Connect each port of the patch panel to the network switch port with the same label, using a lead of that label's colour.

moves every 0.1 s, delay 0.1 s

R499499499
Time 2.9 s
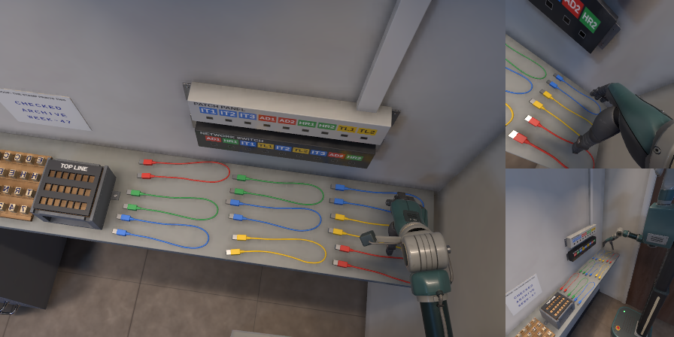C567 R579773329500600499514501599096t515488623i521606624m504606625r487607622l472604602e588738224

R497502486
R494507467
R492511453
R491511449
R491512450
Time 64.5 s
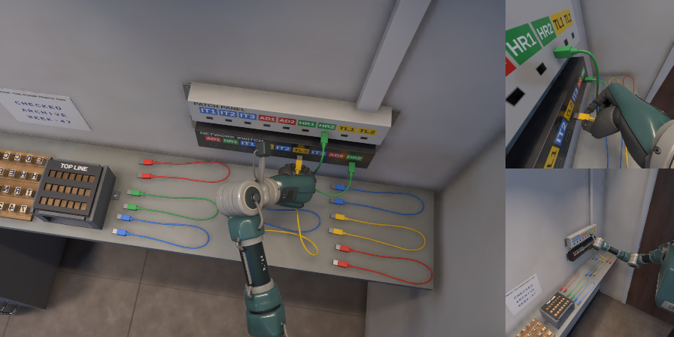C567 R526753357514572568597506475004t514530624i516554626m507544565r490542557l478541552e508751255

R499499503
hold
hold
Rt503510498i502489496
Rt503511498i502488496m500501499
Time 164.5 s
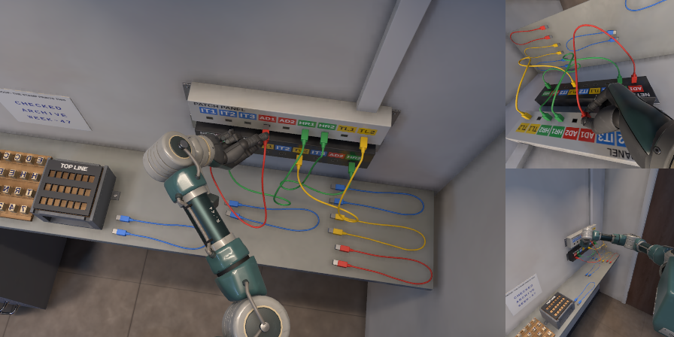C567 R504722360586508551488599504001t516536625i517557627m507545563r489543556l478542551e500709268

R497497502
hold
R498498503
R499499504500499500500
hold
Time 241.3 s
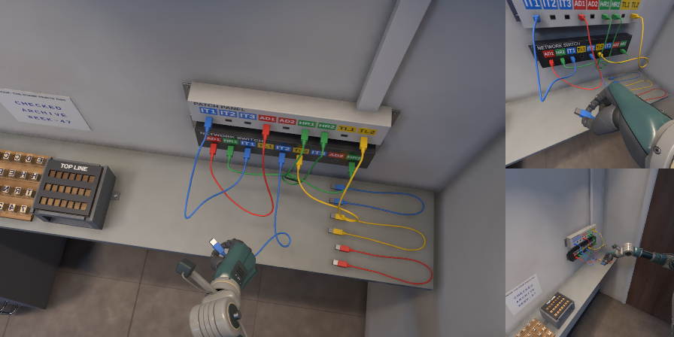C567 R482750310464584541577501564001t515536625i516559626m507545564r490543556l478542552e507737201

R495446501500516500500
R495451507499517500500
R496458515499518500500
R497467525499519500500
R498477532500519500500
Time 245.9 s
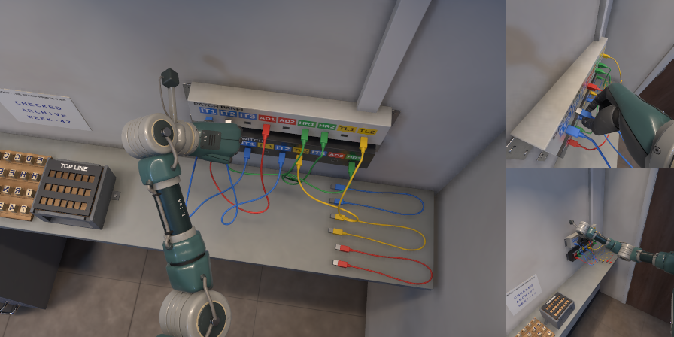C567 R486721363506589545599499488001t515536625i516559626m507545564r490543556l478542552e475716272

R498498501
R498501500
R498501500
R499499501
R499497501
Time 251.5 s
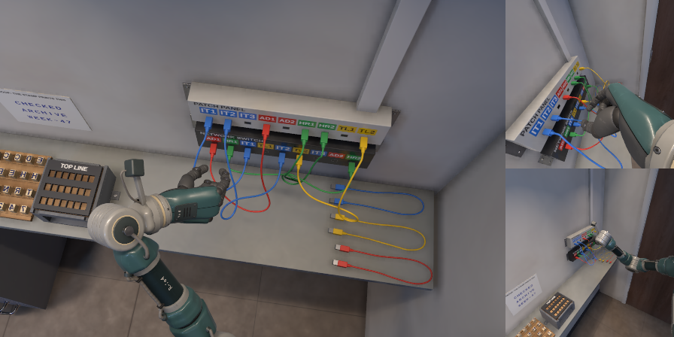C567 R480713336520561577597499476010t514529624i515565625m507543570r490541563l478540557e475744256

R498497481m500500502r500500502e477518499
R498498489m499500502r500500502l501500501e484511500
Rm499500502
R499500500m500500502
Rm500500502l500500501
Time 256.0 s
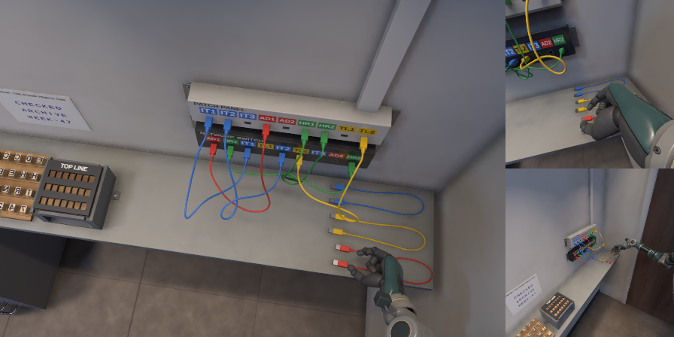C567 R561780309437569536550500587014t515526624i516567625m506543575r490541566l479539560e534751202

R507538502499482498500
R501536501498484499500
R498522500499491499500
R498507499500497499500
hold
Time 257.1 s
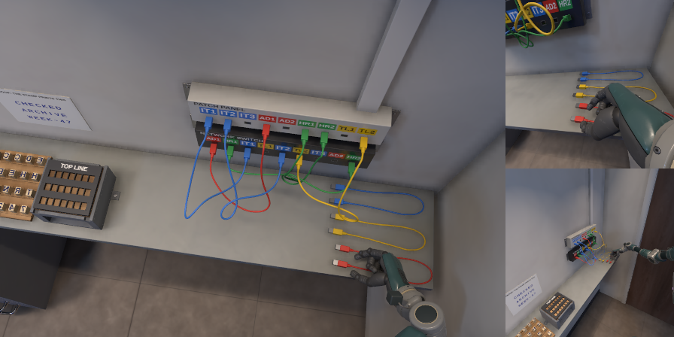C567 R563794310432570521530500595014t515526624i516567625m506543575r490541566l479539560e533747218

hold
hold
R492505501500502499500t500499500i500501500
R486511503500504499500
R484514503499504500500
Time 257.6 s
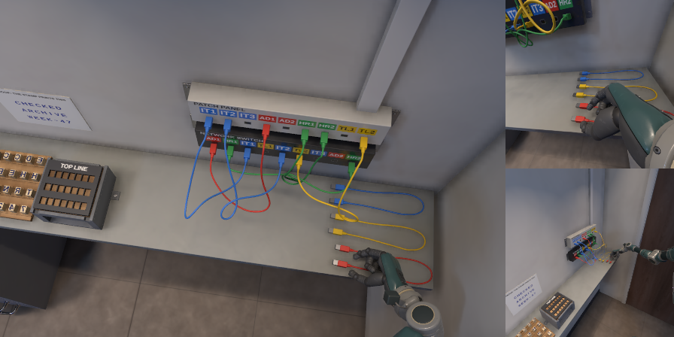C567 R560797311433571523533500595015t515526624i516568625m506543575r490541566l479539560e532750216

R489512503500503500500
R493512501500502500500
R496510500
R498505499
R498501499
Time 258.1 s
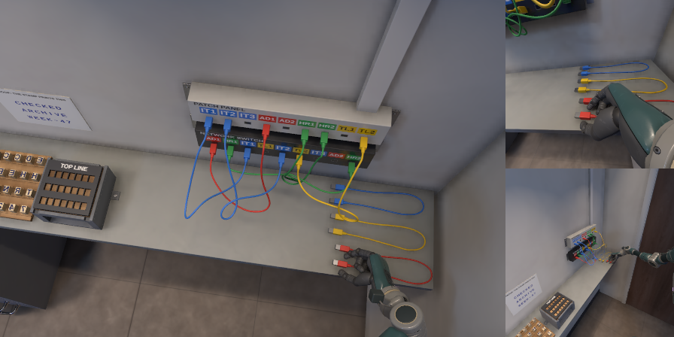C567 R558802312434571525536501593015t516525624i516568625m506543575r490541566l479539560e529753216

Ri499500500
Rt499499500
Rt499502500i499498500
Rt499504500i500495500
hold
Rt499504500i500494500
Rt499504500i500495500
Rt499504500i500494500
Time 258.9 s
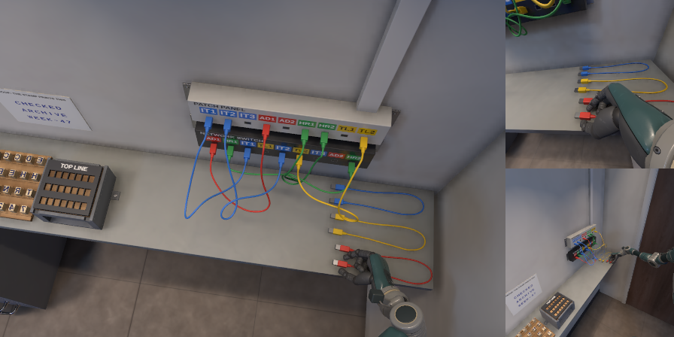C567 R558802312434571525536500593009t516529624i516563626m506543575r490541566l479539560e529753217

Rt499504500i500494500
Rt499504500i501494500
Rt499500500
Rt500506498i501493497m500500499r500500499l500500499
Rt500511496i502488495m500500497r500500497l500500497
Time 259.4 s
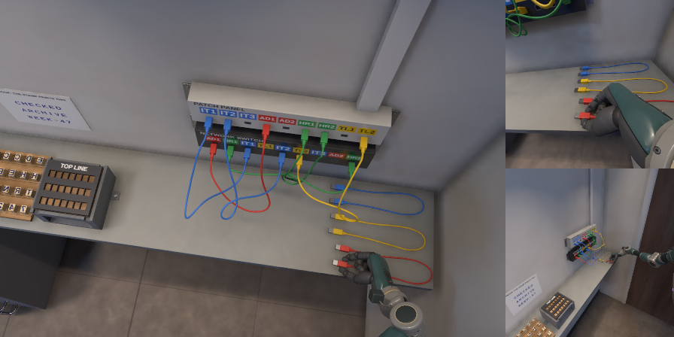C567 R558802312434571525536500593004t516532625i516558627m506543575r490541566l479539560e529753217

Rt500515495i502486494l501500497
Rm500500497r500500497
Rm500500497r500500497l501501498
Rm500500497l501500498
Rm500500497r500500497l500500498
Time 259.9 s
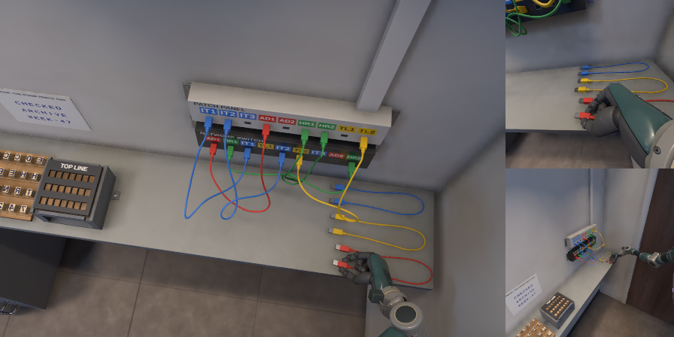C567 R557802312434571525536501593002t517533624i516557625m506544569r490540561l479540555e529753217

Rm500500497l500500498
Rm500500497r500501497l500500498
hold
Rm500500497r500501498l500501498
R499497499
R506485499
R514470499t500513496i502489496m500501498r499501499l500501499
R521457500t500508498i501493498
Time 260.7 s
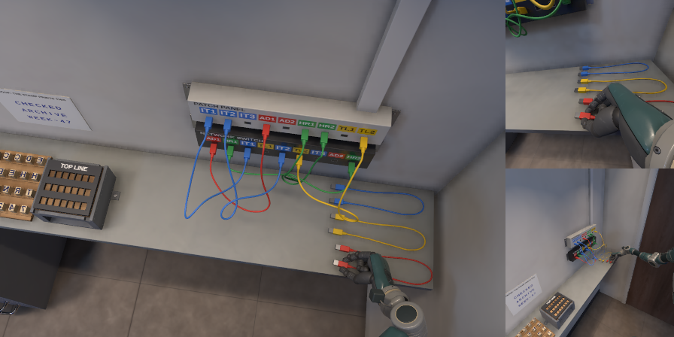C567 R560799312434571525535501593002t516533624i516557625m506544564r490541557l478541552e531750216

R523451502t500507498i501495498m500501500
R516447503500498500500m500500501r500501501l501500501
R507444504500496500500i501494498m500500502r500500501
R500442505500495499500t500506498
R496441505500495500500
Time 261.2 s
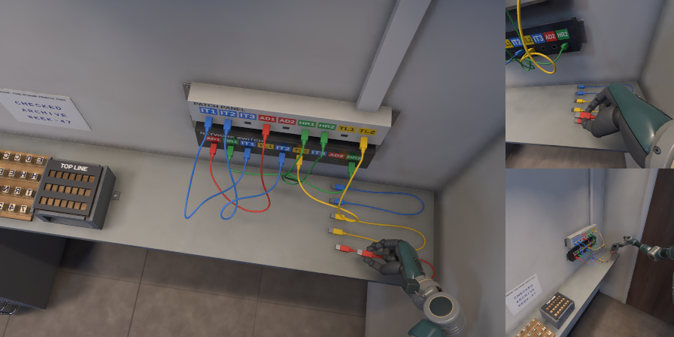C567 R568772314433571522532501595003t516533624i516558625m507545564r490542557l479542552e539739220

R495442505500495500500
R495442505500495500500t500508498i501492498
R495442505500495500500t500506499i501493498m500500499
R495442504500495500500
R495442504501495500500m500499500
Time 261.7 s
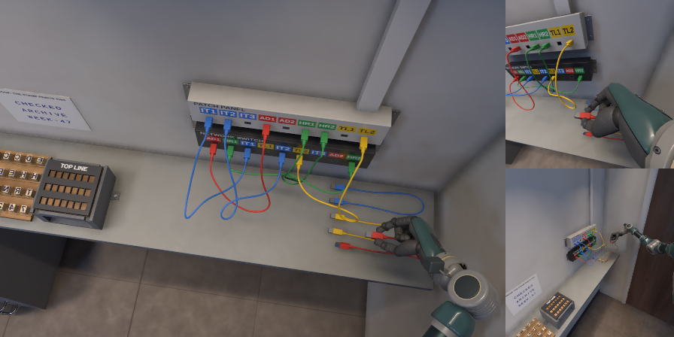C567 R567742317432571516523501597003t516533624i516558626m507545564r490542557l479542552e543726227

R495443505501495500500t501507498m500500501
R494443505500495500500
R493443505500495500500
R487445506500495500500
R479449506500496500500
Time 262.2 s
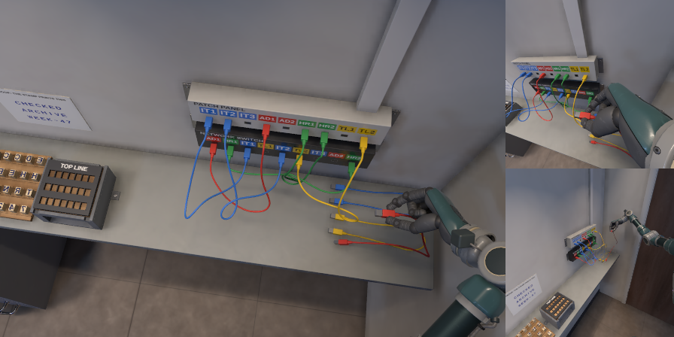C567 R565712320430571510514501599003t516533624i516558626m507545565r490542557l479542552e542707238

R464460507500497500500
R452473507e497510503
R445486507500499500500
R443493506t500509497i501491497m500500499
R441495506t501510497i502490497r500501499l500500499
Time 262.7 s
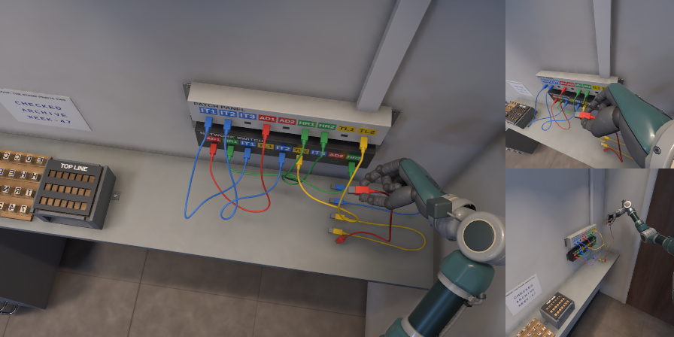C567 R543696325430572506510501599003t516533624i516558626m507545565r490542557l479542552e540712241

R441495506t501511496i502489496m500500498
R442495507t501513496i502487495
R443496507t501514496i502486495r500500499
R442496507
R442496506
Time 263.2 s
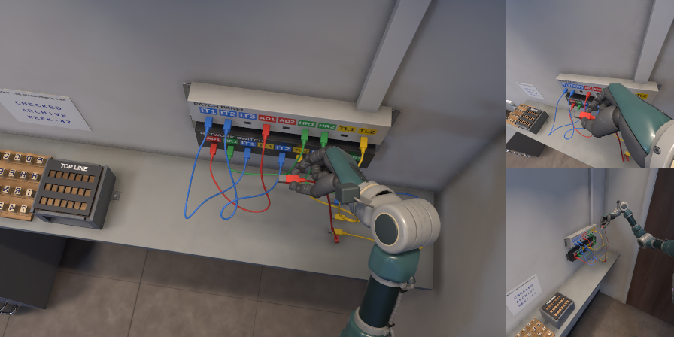C567 R512694329430571507510501599002t516534624i516557625m507545563r490543556l478542551e534720245

R443497506t501509497i502490497
R449501504500501500500t500505498i501494498
R478517497500503500500m500500501r500500501l500500501
R511534490500506501500
R533541485501508501500t501507498i501493498
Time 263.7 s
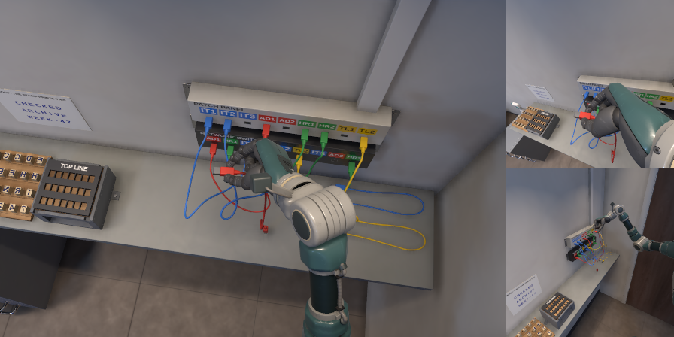C567 R491698331431572509513501599003t516533624i516558625m507545563r490543557l478542552e531728245

R537541484501508500500i501494498m500500501
R537540485500510500500r500500501
R536539487500513500500
R535536487500516500500m500500501l501499501
R533532487500518501500
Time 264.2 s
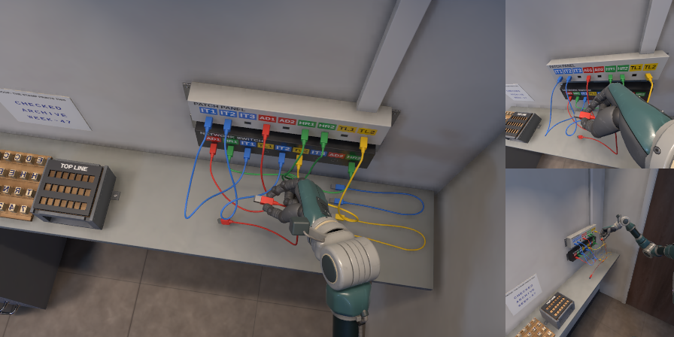C567 R512720324433571523533501594003t516533624i516558625m507545565r490543558l478542552e537740223

R531528488500519501500
R528525489500520500500
R525523490500520500500
R523523491500520500500
R520521493500519500500
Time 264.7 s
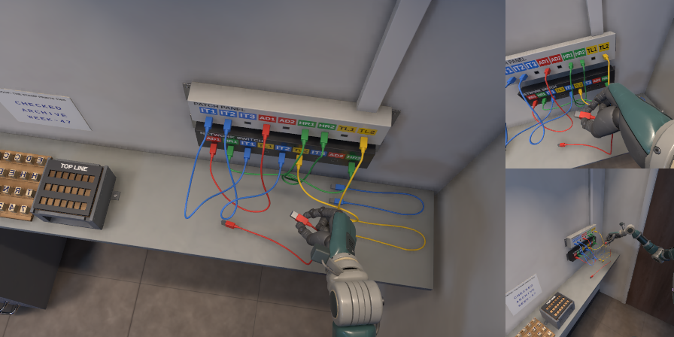C567 R529735319445570546564501577003t516533624i516558625m507545565r490543558l479541553e536748207

R517518496500519501500t501508498i501492498m500500499r500500499l500501499
R513514499500520501500t501509497i501491497
R509513501500520500500t500506499i500494498
R505511503500520500500t500507499i501493498
R503509504500520500500
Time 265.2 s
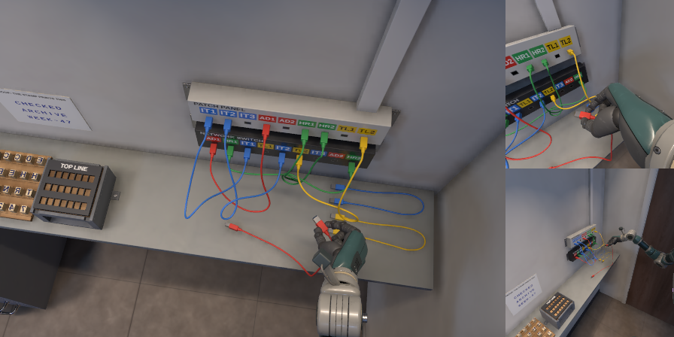C567 R538744319464569563587502549003t516533624i516558625m507545564r490542557l478542552e530755206

R502507506500520500500t500507498
R501507508500520500500
R501507512500520501500
R502507516500519501500
R503506526500519500500e482500537
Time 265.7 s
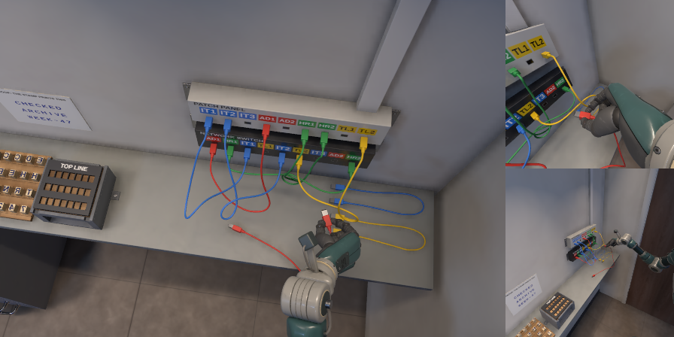C567 R540748324488569572599503514003t516533624i516558626m507545564r490542557l478542552e520761218

R503505535500519500500t500506498i501493498m500500501e480494545
R503505541500515500500t500507498e480489546
R503506542500510500500e483486542
R503507538500506500500t500508498i501491497m500500499e488485534
R503507531t501510497i502490496r500500499
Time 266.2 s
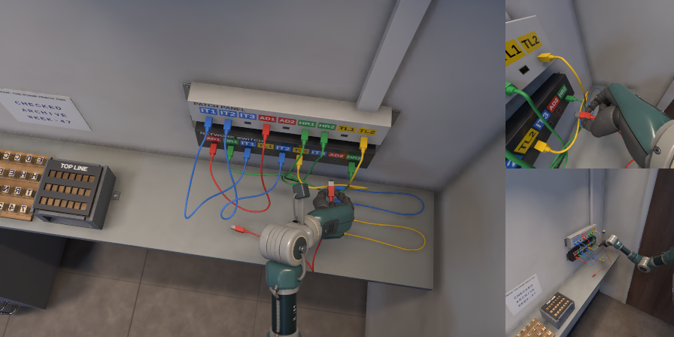C567 R543752345507569572599504487003t516533624i516558626m507545565r490542557l478542552e510755240

R502504518t501511497i502488496m500500498l500500499
Rt501513496i502488496r500501499
Rt500511497i501489497
Rt500506498i500493498
Ri501494498m500500501l501500501
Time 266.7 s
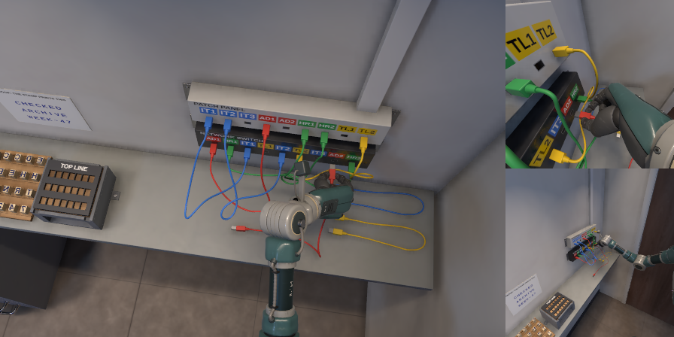C567 R544753351508569572599504486002t516534624i516558626m507545563r490543556l478542551e509753243

Rr500499501
hold
Rm500500501
hold
R499499501499501498500
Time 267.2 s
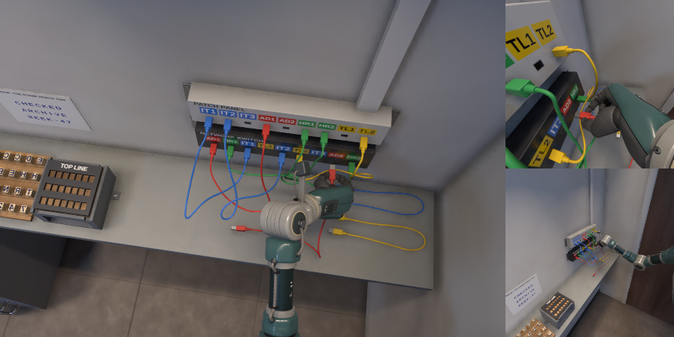C567 R544753351508569572599504486003t516533624i516558626m507545564r490542557l479542552e509753243

R500499504498504496500
R500498506498505496500
R499498506499503497500
R499499504
R500499502
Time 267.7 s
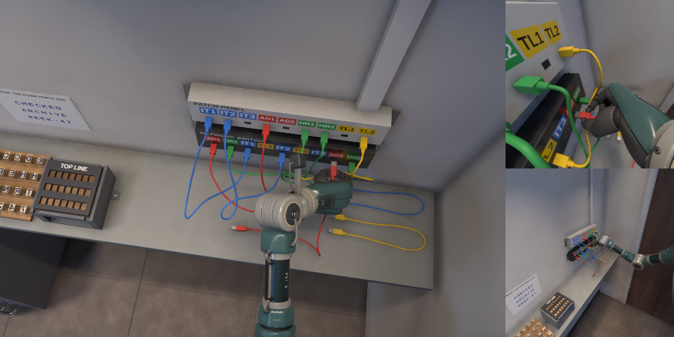C567 R545753354515570570598498481003t516533624i516558626m507545565r490542557l479542552e507751247

R499499502
R499499503
R499499503t500507498i501491497
Rt501508498i502490497m500500499
Rt502510498i502488496r499501499
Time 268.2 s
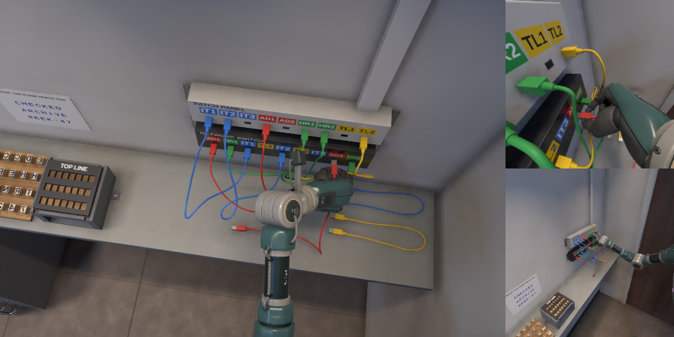C567 R545753355515570570598498481003t514534624i516558626m507545565r490542557l479542552e507750248

Rt502511497i502487495l500500499
Rt502512497i502485495m500500499
Rt503513496i503484494r500500499
hold
hold
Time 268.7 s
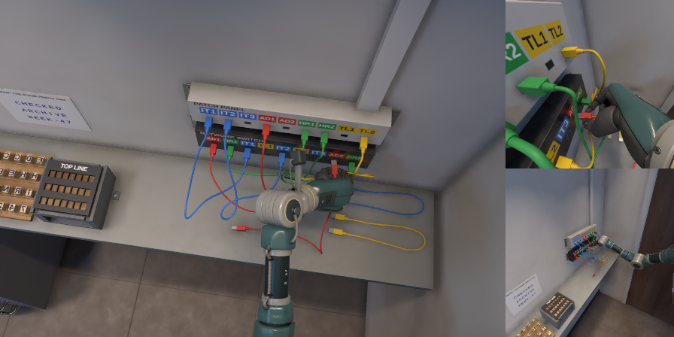C567 R545753355515570570598498481002t513534624i516558626m507545563r490543556l478542551e507750248

R498499498
R498499496
R499496497
R499492499t501509497i501489496
R499492500t501506499i501492498
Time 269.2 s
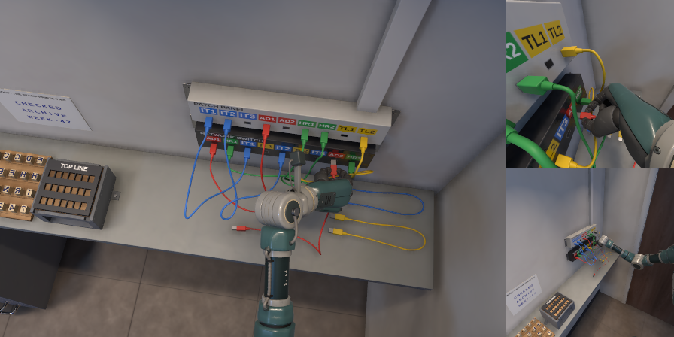C567 R545752355515570570598498481002t514534624i516558626m507545563r490543556l478542551e507750248

R499496501m499500501r500500501l500500501
R499501501
R499504501m500500502
R499505500
R499504500t501509498i501491497
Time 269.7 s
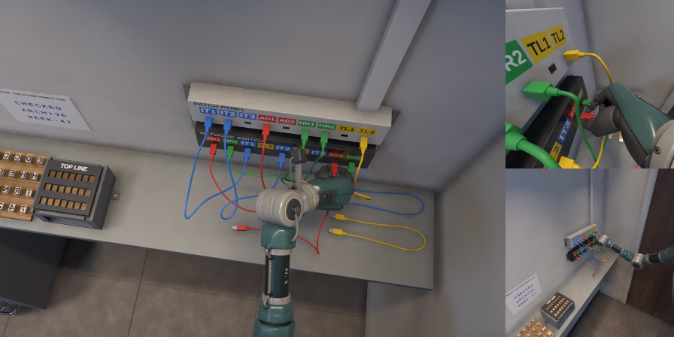C567 R545752355515570570598498481003t514533625i516557626m506545565r490543557l478542552e507750248

R499501500t501510497i501489496m500500499l501500500
R499497500t502512497i502488496
R499494500t502510497i502489497r500500499
R498494500t501508498i501492498
R498498500t501509498i501491497r500499500
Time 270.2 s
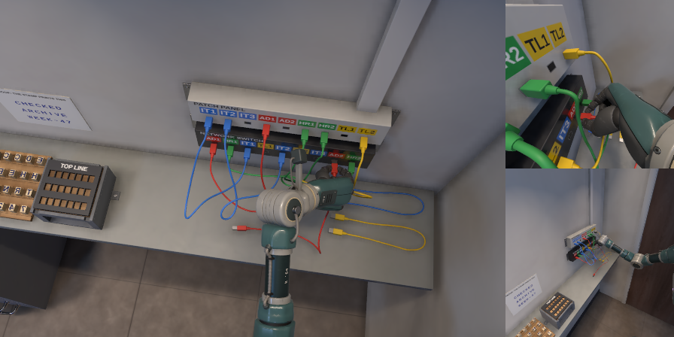C567 R546752355515570570598498481003t514533625i516557626m507545564r490543557l478542552e507750249

R499501500
R499501501m500500501r500500501
Rt502510497i502489497
R499500501t502512497i502488496m500500499r500501499
R499500501t502513496i502486495
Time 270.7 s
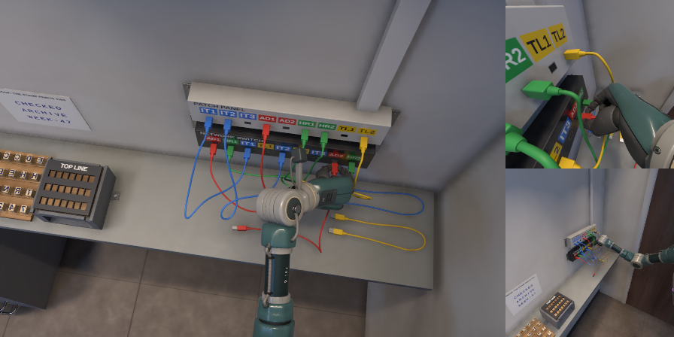C567 R546752356515570570598498481003t514533625i516557626m507544565r490542558l478542552e507750249

Rt502514496i502484495l500500499
Rt503516495i503483494
Rt503517495
Ri503482493
Rt503518494i503481493
R498500502t503520493i504480492r500500499
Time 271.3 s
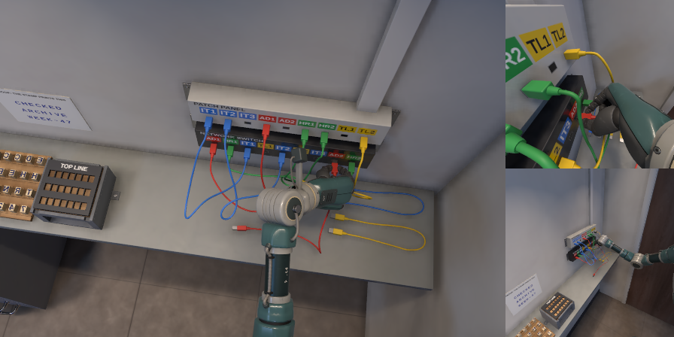C567 R546752356515570570598498481002t514534625i516557626m507544563r490543556l478541551e507749249

R498502503501500500500
R497502504507500499500i502479491
R497503503513501498500
R497503501517501497500i493485493
R500502499518502497500t504501500i495502501r500500501e501513485
